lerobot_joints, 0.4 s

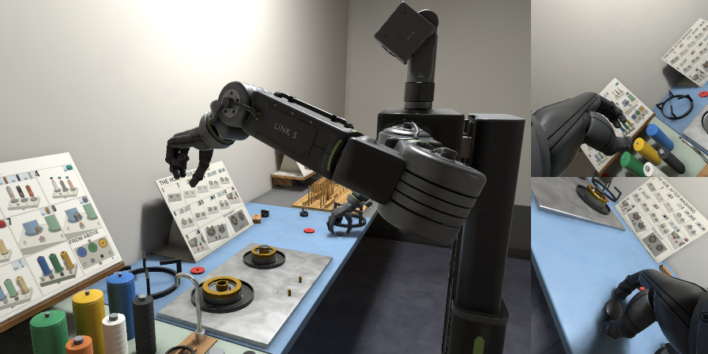R joints 81 102 -132 103 138 -9 -72, 299 -477 21, 0 0 -100, 94 35 0, 45, tips 13 10 104, 20 68 105, 6 68 105, -8 33 55, -18 33 50. L joints 96 103 -75 125 91 -51 11, 439 379 400, 34 -9 -94, -91 24 -35, 22, tips 13 -22 104, 20 -56 105, 5 -56 105, -8 -34 55, -18 -33 50. Torso joints 775. Base. Camera 50 998 555, 35 -91 -21, -94 -35 0
{"right_j1.pos": 81.3, "right_j2.pos": 102.2, "right_j3.pos": -131.9, "right_j4.pos": 103.4, "right_j5.pos": 138.1, "right_j6.pos": -9.4, "right_j7.pos": -72.0, "right_grip.pos": 56, "right_thumb_x.pos": 13.0, "right_thumb_y.pos": 10.0, "right_thumb_z.pos": 104.5, "right_index_x.pos": 20.4, "right_index_y.pos": 67.8, "right_index_z.pos": 105.3, "right_middle_x.pos": 5.8, "right_middle_y.pos": 68.3, "right_middle_z.pos": 105.3, "right_ring_x.pos": -8.4, "right_ring_y.pos": 33.5, "right_ring_z.pos": 55.2, "right_little_x.pos": -18.2, "right_little_y.pos": 32.6, "right_little_z.pos": 49.9, "left_j1.pos": 95.7, "left_j2.pos": 102.6, "left_j3.pos": -75.0, "left_j4.pos": 124.8, "left_j5.pos": 91.3, "left_j6.pos": -50.7, "left_j7.pos": 10.8, "left_grip.pos": 27, "left_thumb_x.pos": 12.6, "left_thumb_y.pos": -22.1, "left_thumb_z.pos": 104.4, "left_index_x.pos": 19.7, "left_index_y.pos": -56.4, "left_index_z.pos": 105.4, "left_middle_x.pos": 5.2, "left_middle_y.pos": -56.3, "left_middle_z.pos": 105.4, "left_ring_x.pos": -8.5, "left_ring_y.pos": -33.7, "left_ring_z.pos": 55.0, "left_little_x.pos": -18.1, "left_little_y.pos": -32.9, "left_little_z.pos": 49.6, "t1.pos": 775.3, "forward.pos": 0.0, "left.pos": 0.0, "turn_left.pos": 0.0}

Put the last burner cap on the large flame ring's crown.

{"right_j1.pos": 86.0, "right_j2.pos": 101.6, "right_j3.pos": -137.2, "right_j4.pos": 102.1, "right_j5.pos": 140.5, "right_j6.pos": -9.2, "right_j7.pos": -75.0, "right_grip.pos": 55, "right_thumb_x.pos": 13.0, "right_thumb_y.pos": 11.4, "right_thumb_z.pos": 104.5, "right_index_x.pos": 20.3, "right_index_y.pos": 66.4, "right_index_z.pos": 105.3, "right_middle_x.pos": 5.3, "right_middle_y.pos": 66.9, "right_middle_z.pos": 105.3, "right_ring_x.pos": -8.4, "right_ring_y.pos": 33.5, "right_ring_z.pos": 55.2, "right_little_x.pos": -17.7, "right_little_y.pos": 32.6, "right_little_z.pos": 49.6, "left_j1.pos": 95.7, "left_j2.pos": 102.6, "left_j3.pos": -75.0, "left_j4.pos": 124.8, "left_j5.pos": 91.2, "left_j6.pos": -50.7, "left_j7.pos": 10.9, "left_grip.pos": 27, "left_thumb_x.pos": 12.8, "left_thumb_y.pos": -22.3, "left_thumb_z.pos": 104.4, "left_index_x.pos": 19.7, "left_index_y.pos": -56.3, "left_index_z.pos": 105.4, "left_middle_x.pos": 5.5, "left_middle_y.pos": -56.6, "left_middle_z.pos": 104.7, "left_ring_x.pos": -8.5, "left_ring_y.pos": -33.6, "left_ring_z.pos": 54.7, "left_little_x.pos": -17.9, "left_little_y.pos": -32.9, "left_little_z.pos": 49.7, "t1.pos": 775.4, "forward.pos": 0.2, "left.pos": 0.0, "turn_left.pos": 0.0}
